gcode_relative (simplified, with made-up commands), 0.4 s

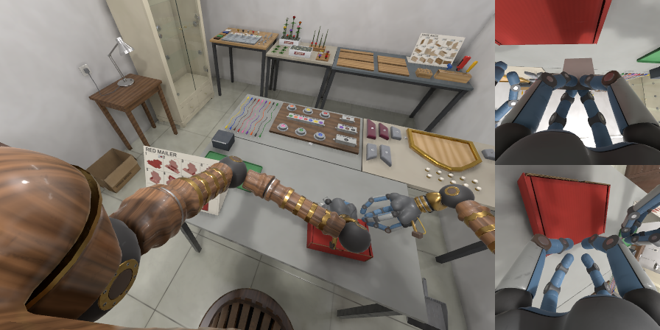R 627 -326 159, -14 63 -77, 65 64 40, 29, tips 0 -24 179, 24 0 179, 0 25 179, -24 0 179. L 605 -161 195, 74 9 -67, -56 65 -52, 7, tips 0 20 178, 16 2 177, 3 -7 180, -6 4 180. Base. Camera 110 24 932, 60 24 -77, 36 -93 0

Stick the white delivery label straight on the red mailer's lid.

T1 G91 G1 X-0.1 Y-0.3 Z0.0
T2 G91 G1 X-33.2 Y-69.6 Z-1.9 A0.2 B-1.4 C0.7 S0.0
